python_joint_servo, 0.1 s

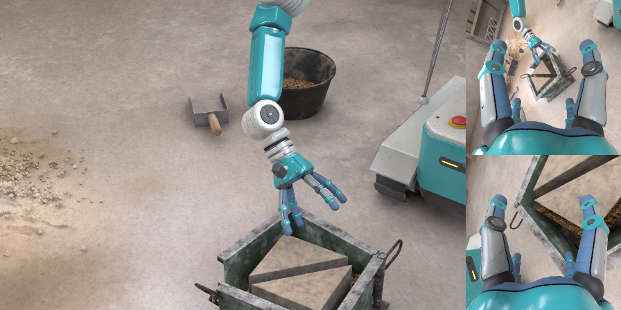R joints 59 41 -61 58 122 -36 89, 560 -168 185, 16 71 -68, -18 -66 -73, 126, tips 0 -73 123, 72 0 123, 0 69 125, -73 0 123. L joints 36 40 -17 110 89 -63 27, 474 112 412, 6 -88 -47, -100 -1 -9, 126, tips 0 73 123, 73 0 123, 0 -73 123, -73 0 123. Torso joints 13. Camera 1572 462 1168, -63 -52 -58, -62 79 -3
right.servo_j([1.030, 0.709, -1.061, 1.007, 2.129, -0.632, 1.553])
right.gripper.move(0.126)
right.move_thumb(0.000, -0.073, 0.123)
right.move_index(0.072, 0.000, 0.123)
right.move_middle(0.000, 0.069, 0.125)
right.move_ring(-0.073, 0.000, 0.123)
left.servo_j([0.634, 0.701, -0.303, 1.920, 1.552, -1.099, 0.469])
left.gripper.move(0.126)
left.move_thumb(0.000, 0.073, 0.123)
left.move_index(0.073, 0.000, 0.123)
left.move_middle(0.000, -0.073, 0.123)
left.move_ring(-0.073, 0.000, 0.123)
torso.move(0.013)

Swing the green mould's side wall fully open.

right.servo_j([0.995, 0.794, -1.157, 1.206, 2.067, -0.473, 1.795])
right.move_middle(0.000, 0.077, 0.122)
right.move_ring(-0.072, 0.000, 0.123)
left.servo_j([0.634, 0.701, -0.303, 1.921, 1.551, -1.099, 0.470])
